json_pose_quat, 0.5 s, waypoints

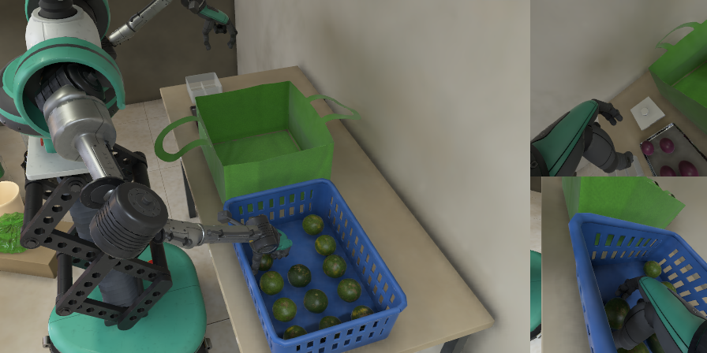R 371 -325 26, -18 2 -98, 71 70 -11, 66, tips 15 6 125, 24 87 126, 7 87 126, -10 40 66, -21 39 60. L 445 388 268, -1 0 -100, -100 1 1, 57, tips 15 -11 124, 24 -82 126, 6 -83 125, -10 -41 66, -21 -40 59. Base. Camera 146 -1065 990, 22 72 -66, 95 -30 0
{"right": {"position": [0.371, -0.325, 0.026], "rotation": [0.085, -0.390, -0.917, 0.026], "gripper": 0.066, "thumb": [0.015, 0.006, 0.125], "index": [0.024, 0.087, 0.126], "middle": [0.007, 0.087, 0.126], "ring": [-0.010, 0.040, 0.066], "little": [-0.021, 0.039, 0.060]}, "left": {"position": [0.445, 0.388, 0.268], "rotation": [0.006, 0.703, -0.711, -0.004], "gripper": 0.057, "thumb": [0.015, -0.011, 0.124], "index": [0.024, -0.082, 0.126], "middle": [0.006, -0.083, 0.125], "ring": [-0.010, -0.041, 0.066], "little": [-0.021, -0.040, 0.059]}, "base": [0.000, 0.000, 0.000]}

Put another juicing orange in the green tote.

{"right": {"position": [0.371, -0.324, 0.027], "gripper": 0.038, "thumb": [0.015, 0.022, 0.125], "index": [0.024, 0.071, 0.126], "middle": [0.007, 0.074, 0.126]}, "left": {"position": [0.446, 0.388, 0.268], "ring": [-0.010, -0.040, 0.066]}}
